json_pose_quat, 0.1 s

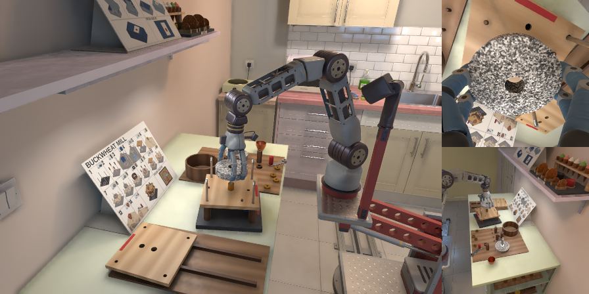R 755 353 193, 6 5 -100, -58 81 1, 104, tips 19 -60 147, 18 60 147, -18 58 147, -18 -62 147. Base. Camera 554 1312 746, 22 -88 -43, -97 -25 1
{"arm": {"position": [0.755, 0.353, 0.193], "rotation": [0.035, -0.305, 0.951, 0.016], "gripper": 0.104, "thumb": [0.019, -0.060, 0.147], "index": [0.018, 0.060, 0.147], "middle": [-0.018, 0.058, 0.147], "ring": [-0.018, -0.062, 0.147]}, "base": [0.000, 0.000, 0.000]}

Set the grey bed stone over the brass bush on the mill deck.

{"arm": {"position": [0.755, 0.353, 0.174], "rotation": [0.035, -0.305, 0.952, 0.018], "gripper": 0.089, "thumb": [0.019, -0.021, 0.145], "index": [0.018, -0.001, 0.137], "middle": [-0.018, -0.002, 0.136], "ring": [-0.018, 0.001, 0.137]}}
